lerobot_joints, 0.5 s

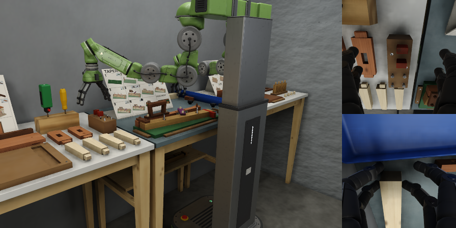R joints 8 21 48 34 133 129 -51, 612 -271 36, 0 0 -100, -100 6 0, 47, tips 18 -32 147, 18 32 147, -18 11 147, -18 -41 149. L joints 45 2 79 37 74 -164 119, 409 528 138, 0 0 -100, 0 -100 0, 126, tips 18 74 147, 18 -74 147, -18 -74 147, -18 74 147. Torso joints 711. Base. Camera -790 1138 436, 70 -66 -27, -69 -73 1
{"right_j1.pos": 7.9, "right_j2.pos": 20.6, "right_j3.pos": 48.5, "right_j4.pos": 34.2, "right_j5.pos": 133.3, "right_j6.pos": 129.5, "right_j7.pos": -50.9, "right_grip.pos": 38, "right_thumb_x.pos": 18.3, "right_thumb_y.pos": -31.7, "right_thumb_z.pos": 146.5, "right_index_x.pos": 18.4, "right_index_y.pos": 31.7, "right_index_z.pos": 147.0, "right_middle_x.pos": -18.4, "right_middle_y.pos": 11.3, "right_middle_z.pos": 147.1, "right_ring_x.pos": -18.4, "right_ring_y.pos": -41.2, "right_ring_z.pos": 148.7, "left_j1.pos": 45.3, "left_j2.pos": 2.3, "left_j3.pos": 79.0, "left_j4.pos": 36.7, "left_j5.pos": 74.3, "left_j6.pos": -163.9, "left_j7.pos": 118.9, "left_grip.pos": 100, "left_thumb_x.pos": 18.4, "left_thumb_y.pos": 74.0, "left_thumb_z.pos": 146.6, "left_index_x.pos": 18.4, "left_index_y.pos": -74.1, "left_index_z.pos": 146.5, "left_middle_x.pos": -18.4, "left_middle_y.pos": -74.1, "left_middle_z.pos": 146.5, "left_ring_x.pos": -18.4, "left_ring_y.pos": 74.1, "left_ring_z.pos": 146.5, "t1.pos": 711.4, "forward.pos": 0.0, "left.pos": 0.0, "turn_left.pos": 0.0}

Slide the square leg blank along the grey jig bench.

{"right_j1.pos": 7.9, "right_j2.pos": 21.6, "right_j3.pos": 47.6, "right_j4.pos": 33.8, "right_j5.pos": 133.6, "right_j6.pos": 129.0, "right_j7.pos": -50.6, "right_grip.pos": 38, "right_thumb_x.pos": 18.3, "right_thumb_y.pos": -31.7, "right_thumb_z.pos": 146.5, "right_index_x.pos": 18.4, "right_index_y.pos": 32.9, "right_index_z.pos": 147.0, "right_middle_x.pos": -18.4, "right_middle_y.pos": 11.2, "right_middle_z.pos": 146.7, "right_ring_x.pos": -18.4, "right_ring_y.pos": -39.1, "right_ring_z.pos": 148.7, "left_j1.pos": 45.3, "left_j2.pos": 2.3, "left_j3.pos": 78.9, "left_j4.pos": 36.7, "left_j5.pos": 74.3, "left_j6.pos": -163.9, "left_j7.pos": 118.9, "left_grip.pos": 100, "left_thumb_x.pos": 18.4, "left_thumb_y.pos": 74.0, "left_thumb_z.pos": 146.6, "left_index_x.pos": 18.4, "left_index_y.pos": -74.1, "left_index_z.pos": 146.5, "left_middle_x.pos": -18.4, "left_middle_y.pos": -74.1, "left_middle_z.pos": 146.5, "left_ring_x.pos": -18.4, "left_ring_y.pos": 74.1, "left_ring_z.pos": 146.5, "t1.pos": 711.4, "forward.pos": 0.0, "left.pos": 0.1, "turn_left.pos": 0.0}
